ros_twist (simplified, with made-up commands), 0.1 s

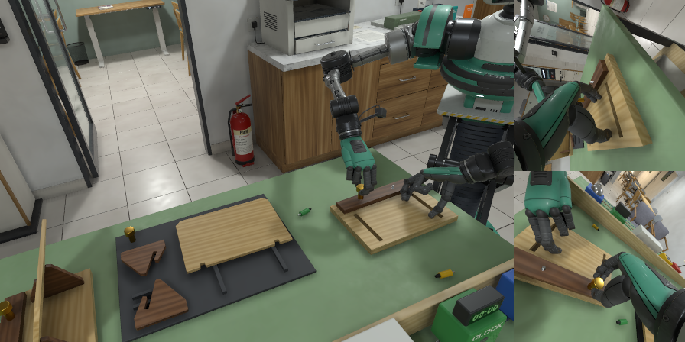R 569 -241 75, 4 1 -100, 70 71 4, 19, tips 14 31 124, 23 64 125, 6 66 125, -10 43 56, -22 42 51. L 527 -94 35, 50 -30 -81, 44 90 -6, 67, tips 13 -7 124, 22 -89 125, 7 -89 125, -10 -40 65, -21 -39 59. Base. Camera 1355 -27 665, -68 -48 -55, -53 84 -8

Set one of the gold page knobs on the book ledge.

right_twist: {linear: {x: -0.007, y: 0.008, z: -0.005}, angular: {x: 0.01, y: 0.06, z: -1.63}}
right_gripper: {position: 0.004}
right_thumb: {thumb_x: 0.011, thumb_y: -0.011, thumb_z: 0.001}
right_index: {index_x: 0.000, index_y: 0.000, index_z: 0.000}
right_middle: {middle_x: 0.000, middle_y: 0.000, middle_z: 0.000}
right_ring: {ring_x: 0.000, ring_y: 0.000, ring_z: 0.000}
right_little: {little_x: 0.000, little_y: 0.000, little_z: 0.000}
left_twist: {linear: {x: 0.000, y: 0.000, z: 0.000}, angular: {x: 0.00, y: 0.00, z: 0.00}}
left_gripper: {position: 0.068}
left_thumb: {thumb_x: 0.000, thumb_y: 0.000, thumb_z: 0.000}
left_index: {index_x: 0.000, index_y: 0.000, index_z: 0.000}
left_middle: {middle_x: 0.000, middle_y: 0.000, middle_z: 0.000}
left_ring: {ring_x: 0.000, ring_y: 0.000, ring_z: 0.000}
left_little: {little_x: 0.000, little_y: 0.000, little_z: 0.000}
cmd_vel: {linear: {x: 0.000, y: 0.000}, angular: {z: 0.00}}
